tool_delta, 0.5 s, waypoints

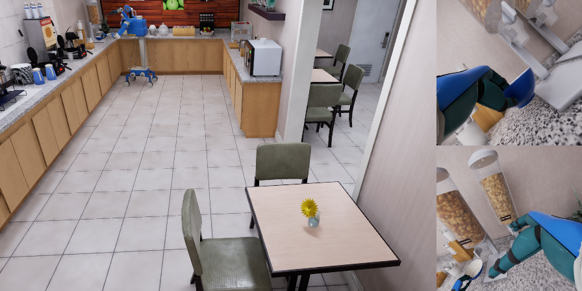R -2138 658 6582, -28 47 -84, -95 -1 31, 96, tips 15 -12 123, 21 106 124, 4 106 125. L -2251 1039 6139, -69 72 5, 72 69 -6, 0, tips 15 -37 124, 21 -52 125, 5 -53 125. Base. Camera 2000, 0 49 87, 100 -1 0

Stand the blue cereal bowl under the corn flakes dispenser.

R499500499500500500500 L612475526501510510499t502483494i499510496m499506497 B500500500
